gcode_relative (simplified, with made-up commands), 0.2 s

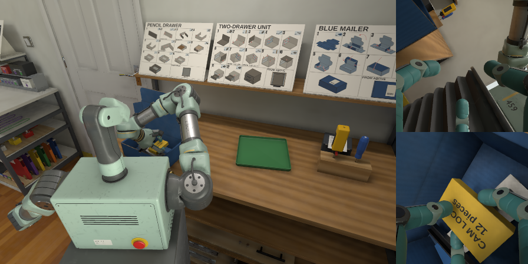R 492 1 75, 58 -36 -74, -63 38 -68, 44, tips 0 -21 142, 33 11 145, -32 11 145. L 303 43 80, -5 -98 17, 4 17 99, 60, tips 0 38 146, 33 -19 147, -33 -19 146. Base. Camera -441 -265 738, 84 6 -53, 4 -100 -4

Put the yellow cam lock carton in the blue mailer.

T1 G91 G1 X0.3 Y0.4 Z-9.2 A0.0 B0.0 C0.0 S29.2
T2 G91 G1 X0.0 Y0.0 Z0.0 A0.0 B0.0 C0.0 S60.6
